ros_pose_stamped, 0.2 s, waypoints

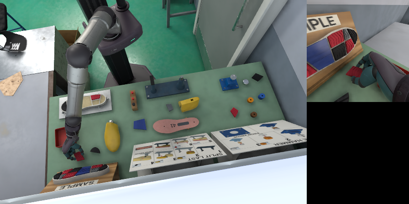R 519 -529 888, 54 0 -84, 0 -100 0, 20, tips 15 22 124, 15 70 125, 6 44 70, -10 40 62, -21 39 56. Base. Camera 878 -188 1999, -32 15 -93, 56 83 -6
pose: {position: {x: 0.5188, y: -0.5294, z: 0.8878}, orientation: {x: -0.960, y: 0.002, z: -0.281, w: 0.001}}
gripper: {position: 0.0201}
thumb: {thumb_x: 0.0154, thumb_y: 0.0219, thumb_z: 0.1244}
index: {index_x: 0.0152, index_y: 0.0700, index_z: 0.1255}
middle: {middle_x: 0.0063, middle_y: 0.0439, middle_z: 0.0703}
ring: {ring_x: -0.0099, ring_y: 0.0399, ring_z: 0.0621}
little: {little_x: -0.0206, little_y: 0.0389, little_z: 0.0559}
base: {forward: 0.0000, left: 0.0000, turn_left: 0.000}

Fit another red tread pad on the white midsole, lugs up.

pose: {position: {x: 0.4853, y: -0.5258, z: 0.9180}, orientation: {x: -0.940, y: 0.099, z: -0.323, w: -0.034}}
gripper: {position: 0.0048}
thumb: {thumb_x: 0.0155, thumb_y: 0.0280, thumb_z: 0.1235}
index: {index_x: 0.0155, index_y: 0.0636, index_z: 0.1245}
middle: {middle_x: 0.0063, middle_y: 0.0439, middle_z: 0.0673}
ring: {ring_x: -0.0100, ring_y: 0.0400, ring_z: 0.0608}
little: {little_x: -0.0201, little_y: 0.0391, little_z: 0.0552}
base: {forward: 0.0001, left: -0.0001, turn_left: 0.000}
